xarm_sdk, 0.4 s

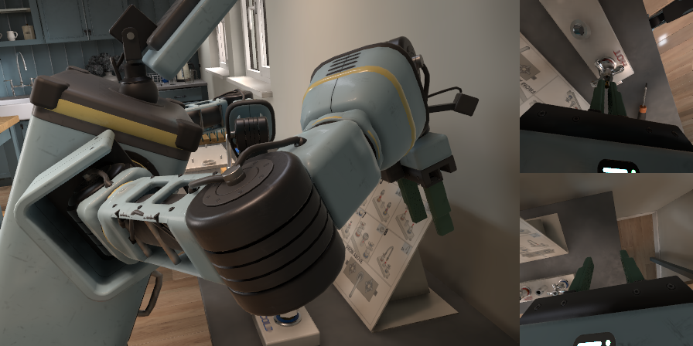R 464 -360 316, 29 -7 -95, 1 -100 8, 48. L 328 92 157, 0 1 -100, -69 72 0, 8. Base. Camera 118 -865 570, 22 93 -29, 97 -25 -7
right.set_servo_cartesian([464.1, -359.5, 315.6, 175.1, -16.9, 2.1])
right.set_gripper_position(367)
left.set_servo_cartesian([327.9, 92.3, 156.6, 179.9, 0.4, -136.1])
left.set_gripper_position(61)
base.move(0.0, 0.0, 0.0)

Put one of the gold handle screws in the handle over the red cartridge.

right.set_servo_cartesian([464.2, -359.5, 315.5, 175.1, -16.9, 2.1])
left.set_servo_cartesian([329.9, 94.6, 128.0, 179.9, 0.3, -136.0])
left.set_gripper_position(0)
base.move(0.0, 0.1, 0.0)
